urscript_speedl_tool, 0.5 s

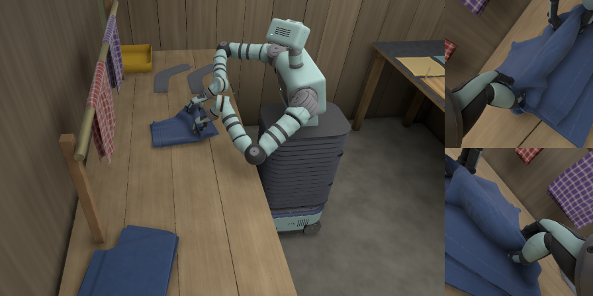R -114 1065 1503, -27 96 -8, -92 -29 -26, 24, tips 13 24 105, 18 59 105, 3 62 105. L -66 1059 1333, 1 100 0, 100 -1 1, 0, tips 19 -47 98, 18 -60 105, 1 -50 106. Base. Camera 1893, 2 66 75, 100 -4 0

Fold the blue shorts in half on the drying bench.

speedl(in_tool([-0.001, -0.002, -0.003, -0.42, -0.01, -0.01]), a=5) # right
rq_move(179) # right
set_thumb([0.000, 0.000, 0.000]) # right
set_index([0.000, 0.000, 0.000]) # right
set_middle([0.000, 0.000, 0.000]) # right
speedl(in_tool([0.000, 0.000, 0.000, 0.00, 0.00, 0.00]), a=5) # left
rq_move(255) # left
set_thumb([0.000, 0.000, 0.000]) # left
set_index([0.000, 0.000, 0.000]) # left
set_middle([0.000, 0.000, 0.000]) # left
set_base([0.000, 0.000, 0.000])
